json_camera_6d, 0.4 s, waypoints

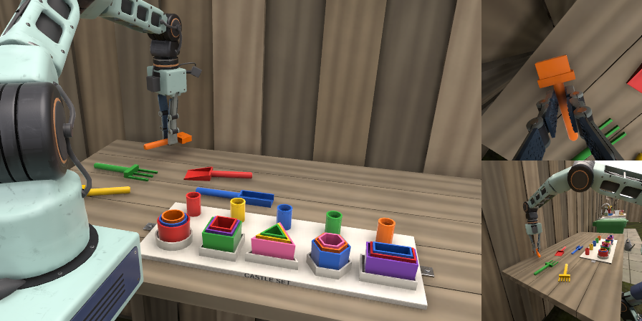R -192 -68 1138, -2 92 38, 67 30 -68, 15. Base. Camera 1202, 1 -92 -39
{"arm": {"position": [-0.192, -0.068, 1.138], "rotation": [0.740, -0.248, 0.626, 0.673, 0.295, -0.679], "gripper": 0.015}, "base": [0.000, 0.000, 0.000]}

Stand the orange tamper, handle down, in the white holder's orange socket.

{"arm": {"position": [-0.168, -0.066, 1.134], "rotation": [0.984, -0.057, 0.167, 0.176, 0.381, -0.908], "gripper": 0.000}, "base": [0.000, 0.000, 0.000]}
